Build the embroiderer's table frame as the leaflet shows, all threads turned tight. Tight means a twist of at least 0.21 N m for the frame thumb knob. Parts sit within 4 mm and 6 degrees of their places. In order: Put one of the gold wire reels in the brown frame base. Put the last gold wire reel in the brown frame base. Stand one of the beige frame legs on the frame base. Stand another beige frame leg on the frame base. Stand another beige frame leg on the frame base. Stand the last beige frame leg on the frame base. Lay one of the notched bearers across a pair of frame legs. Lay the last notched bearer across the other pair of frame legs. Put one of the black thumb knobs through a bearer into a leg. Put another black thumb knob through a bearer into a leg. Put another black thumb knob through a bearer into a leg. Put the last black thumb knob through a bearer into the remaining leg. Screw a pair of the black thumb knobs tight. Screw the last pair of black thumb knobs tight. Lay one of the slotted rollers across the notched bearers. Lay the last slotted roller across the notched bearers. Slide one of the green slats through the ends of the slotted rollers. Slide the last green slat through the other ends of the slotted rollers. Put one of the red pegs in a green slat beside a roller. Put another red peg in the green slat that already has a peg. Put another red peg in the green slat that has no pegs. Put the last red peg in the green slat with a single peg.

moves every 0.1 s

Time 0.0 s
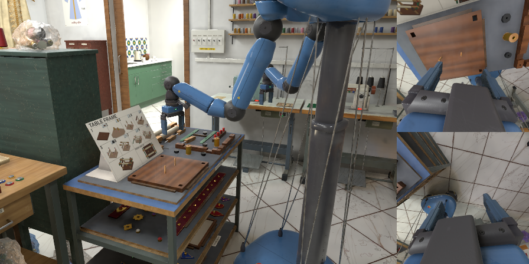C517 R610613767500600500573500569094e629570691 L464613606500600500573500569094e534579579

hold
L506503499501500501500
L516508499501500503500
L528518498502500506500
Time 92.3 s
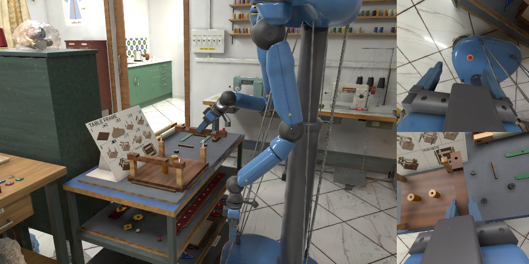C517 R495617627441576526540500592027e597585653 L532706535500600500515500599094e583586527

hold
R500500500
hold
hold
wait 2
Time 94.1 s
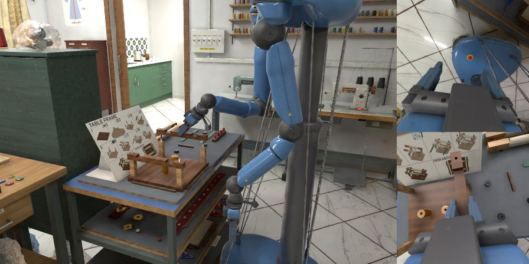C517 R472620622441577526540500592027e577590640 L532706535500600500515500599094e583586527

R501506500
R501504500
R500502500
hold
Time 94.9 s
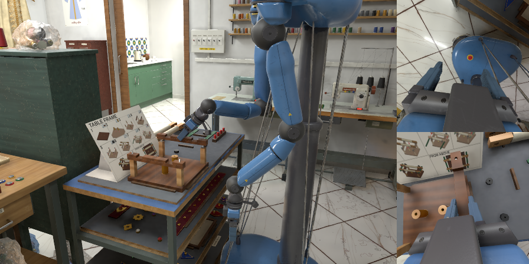C517 R472627622441577526540500592027e578590640 L532706535500600500515500599094e583586527

R501516500
R501509500
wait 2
R500501500
R500501500500500500515
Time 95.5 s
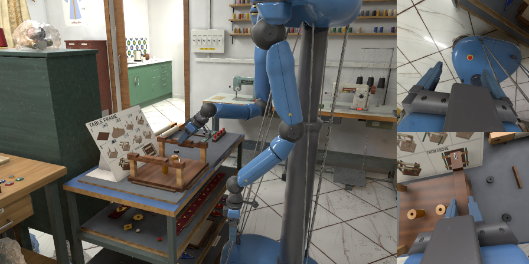C517 R472630622441577526540500592027e578590641 L532706535500600500515500599094e583586527

hold
hold
hold
R500498500
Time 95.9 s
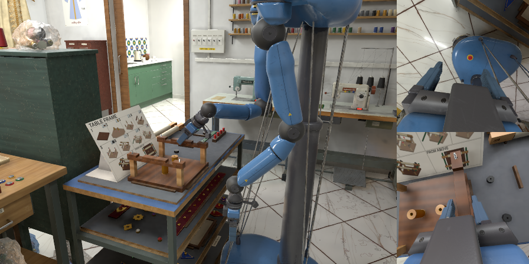C517 R472631622441577526540500592043e578590641 L532706535500600500515500599094e583586527

R503490499
R507480497
R511475498500501500500
R515474502499503499503
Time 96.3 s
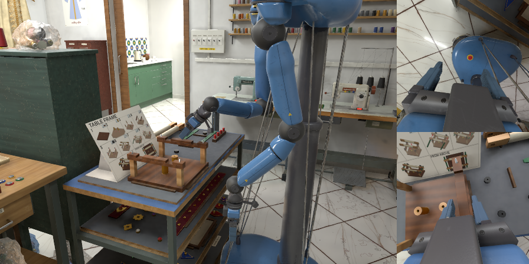C517 R476622621442577526541500591043e580589642 L532706535500600500515500599094e583586527

R519481510497506497500
R522491518496509495504
R527502528495514494500
R531511536494518493507
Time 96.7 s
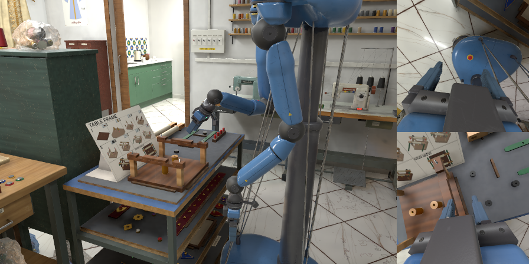C517 R485619629451582529553502585043e585589643 L532706535500600500515500599094e583586527

R532520538494519492500
R531527536495518492500
R524533529497514494500
R517536521498510496500
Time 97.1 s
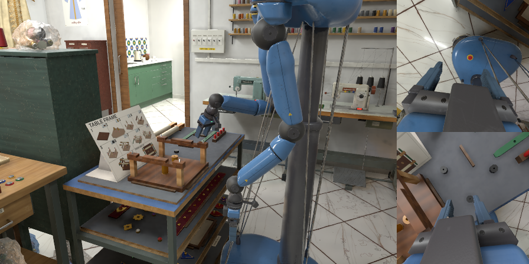C517 R498630644468589533573501568050e594587643 L532706535500600500515500599094e583586527

R510536512499507498500
R505534506500504499500
R502525503
R501515501
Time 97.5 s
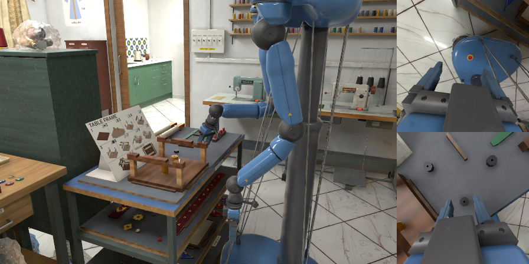C517 R501646648473590534578500563050e595587642 L532706535500600500515500599094e583586527

R500507500
R500503500
hold
hold
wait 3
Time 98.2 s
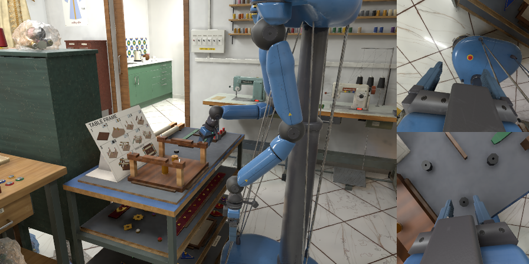C517 R501647648472590534578500563050e595587642 L532706535500600500515500599094e583586527

R500508500
R500516499
R499520499
R499521500
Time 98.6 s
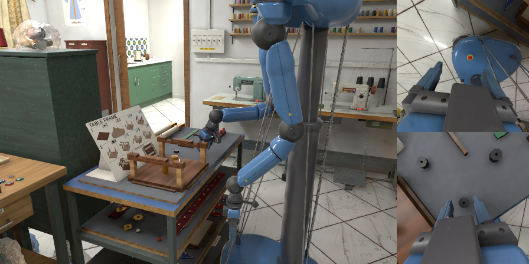C517 R501652648472590534578500563050e594587642 L532706535500600500515500599094e583586527

R500518500
R501513500
R501506500
hold
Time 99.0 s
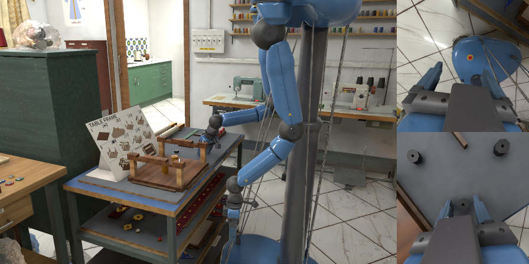C517 R501659648472590534578500563050e593587641 L532706535500600500515500599094e583586527

hold
R500500500500500500460
R500500500500500500460
R500500500500500500460
hold
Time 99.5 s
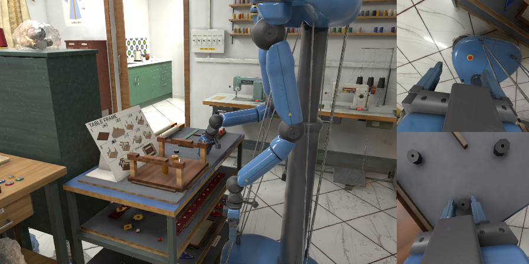C517 R501659648472590534578500563031e593587641 L532706535500600500515500599094e583586527

R500499500500500500462
hold
R500500500
hold
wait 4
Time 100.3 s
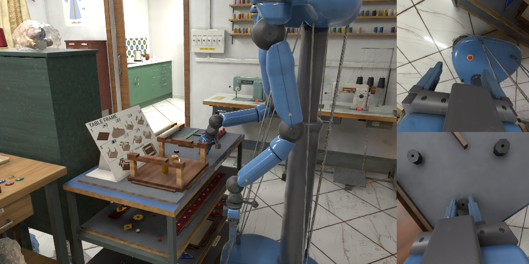C517 R501659648472590534578500563028e593587641 L532706535500600500515500599094e583586527

R500487500
R499473499
R497460497500499500500
R493451493500497499500
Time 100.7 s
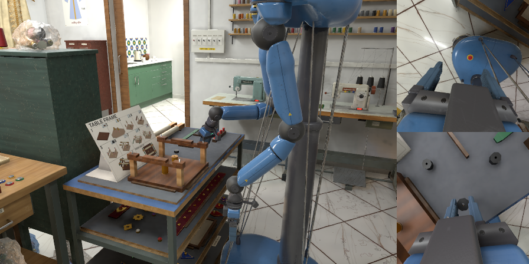C517 R500645647472590534577500564028e595587642 L532706535500600500515500599094e583586527

R485450487499494498500
R476453480499492498500
R467460472499489498500
R461467465499486498500
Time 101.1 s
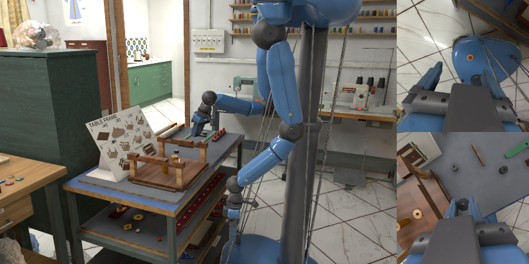C517 R488626637470591528567499574028e584589641 L532706535500600500515500599094e583586527

R457474462499485498500
R456481460498484499500
R455485458498483499500
R454487458499483500500
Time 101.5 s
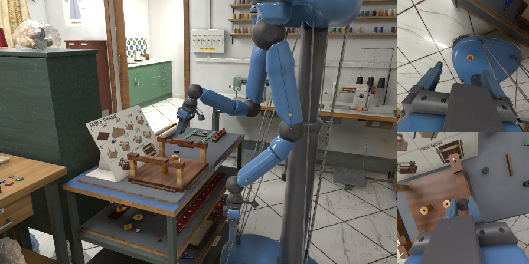C517 R471618621467592520549499587028e562589634 L532706535500600500515500599094e583586527

R454489458499483500500
R454492458499483500500
R453493458499483501500
R453494457499482502500
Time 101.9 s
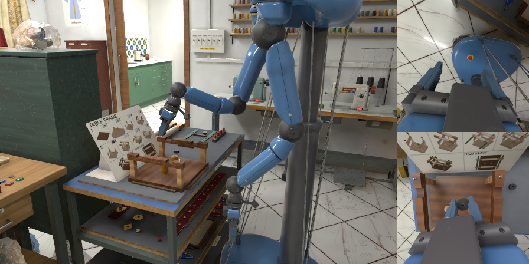C517 R447614599462592508521500598028e542584625 L532706535500600500515500599094e583586527

R454495458499482502500
R454497459499483503500
R457498462500485503500
R462500466500486503500
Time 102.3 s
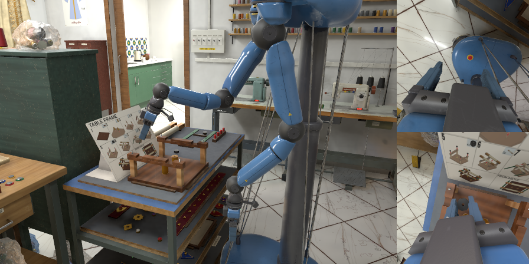C517 R430613584459591500499500600028e525574616 L532706535500600500515500599094e583586527

R469503472499488503500
R477505478499491502500
R486507487500495502500
R493508494500497501500
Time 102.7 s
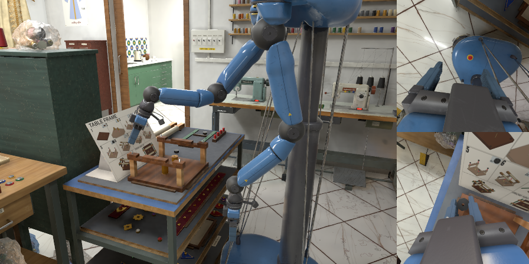C517 R418615573457590493485500599028e516566611 L532706535500600500515500599094e583586527

R497506498
hold
hold
hold
R500501500
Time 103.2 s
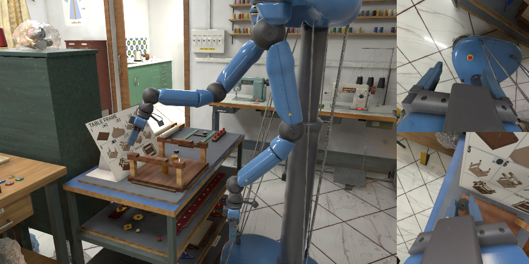C517 R418616573457590493484500599028e516565611 L532706535500600500515500599094e583586527

hold
hold
hold
hold
R501506501
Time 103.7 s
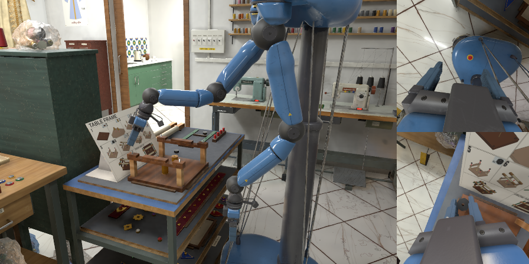C517 R418616573457590493484500599028e515565611 L532706535500600500515500599094e583586527

R502512501500500501500
R502512500
R502509500
R501507500
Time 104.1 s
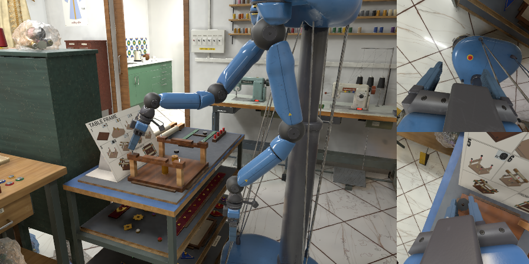C517 R419621573456590493484500599028e517566611 L532706535500600500515500599094e583586527

R500506500
R500506500
R500506500
R500507500
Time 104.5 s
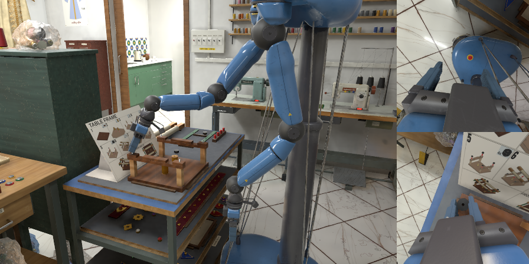C517 R419624573456590493484500599028e516566611 L532706535500600500515500599094e583586527

R500506500
R500503500
hold
hold
R500502500500500500515
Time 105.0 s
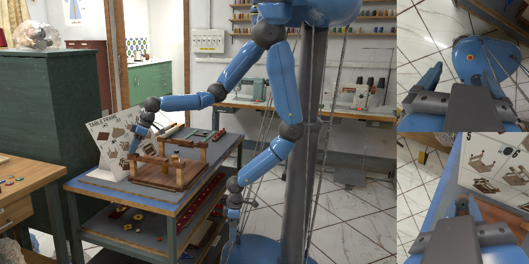C517 R419625573456590493484500599028e516566611 L532706535500600500515500599094e583586527

hold
hold
hold
hold
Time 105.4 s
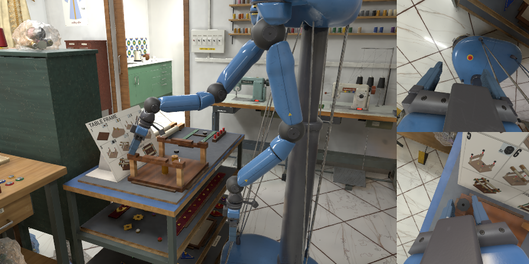C517 R419626573456590493484500599043e516566611 L532706535500600500515500599094e583586527

hold
R502493500
R504484500
R505480505500501500500
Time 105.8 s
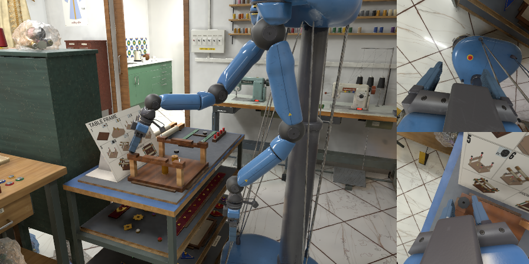C517 R420621573456590493484500599043e517567612 L532706535500600500515500599094e583586527

R506482515499502499500
R506487528498505497500
R507492541497508496500
R509496550496509496500
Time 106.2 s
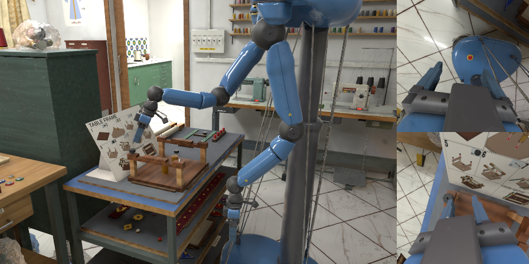C517 R423616588459591493493504600043e520571618 L532706534500600500515500599094e583586527

R512499556496511495500
R515500558496512494503
R517501557496512494500
R520502556497512495500
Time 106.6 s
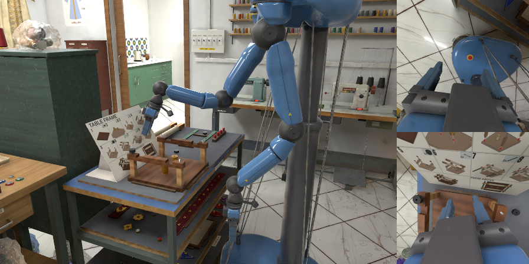C517 R430616613466594494512510599046e526577629 L532706535500600500515500599094e583586527

R523503555497512495500
R526504553497513494500
R528504552497514494500
R530504551497514494500
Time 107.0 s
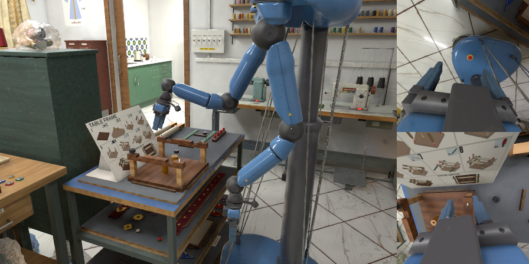C517 R442618637473596495532514594046e534581637 L532706535500600500515500599094e583586527

R533505550498514494500
R537506547498514494500
R539506544498514494500
R541507542499515493503
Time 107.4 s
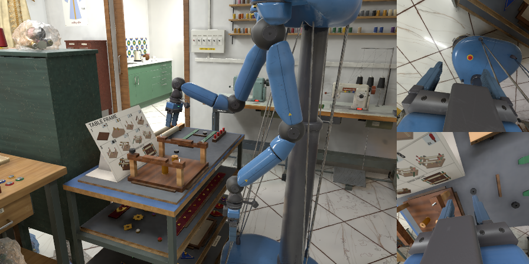C517 R458620658481598497553513584046e543585643 L532706535500600500515500599094e583586527

R544508541499515493500
R547509538499516494500
R548511534499516494500
R550514530500516493504
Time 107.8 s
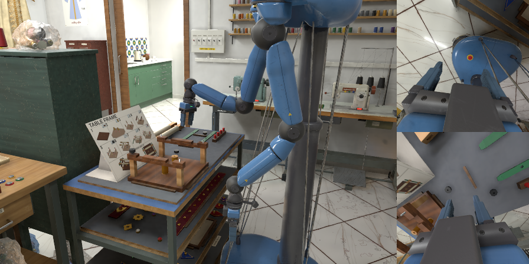C517 R479625674489599498573509568050e555588645 L532706535500600500515500599094e583586527

R551517526500516493500
R548522521500515494500
R542528516501513495500
R533532510501510495500
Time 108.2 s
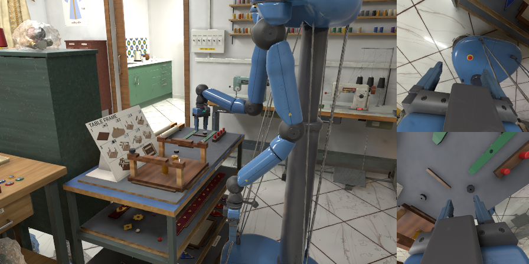C517 R500636683498600499586502550050e566590641 L532706535500600500515500599094e583586527

R521534506501507497500
R511530503501504498500
R505521501
R501511500
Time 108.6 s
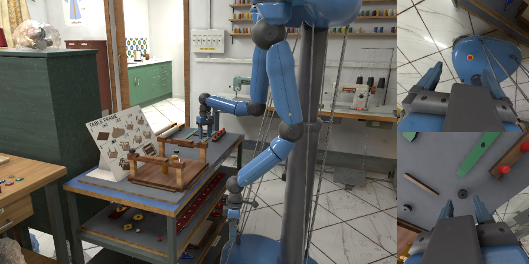C517 R504647684500600500589500546050e570590639 L532706535500600500515500599094e583586527

R500505500
hold
hold
hold
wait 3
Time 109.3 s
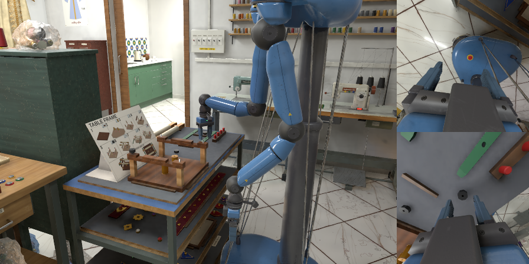C517 R504648684500600500589500546050e570590639 L532706535500600500515500599094e583586527

R500508499
R500517499500501500500
R500521500
R500521500
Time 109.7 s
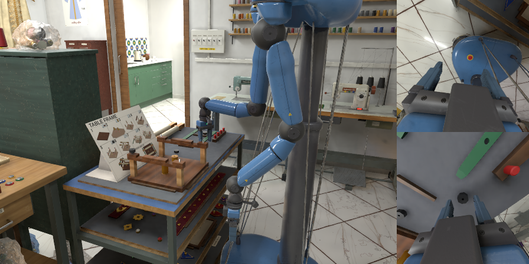C517 R504654684500600500589500545050e570590639 L532706535500600500515500599094e583586527

R500517500
R500512500
R500506500
hold
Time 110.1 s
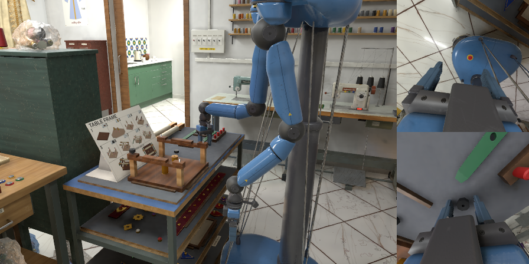C517 R504660684500600500589500545050e569590639 L532706535500600500515500599094e583586527

hold
R500500500500500501460
R500500500500500500460
R501500500500500500460
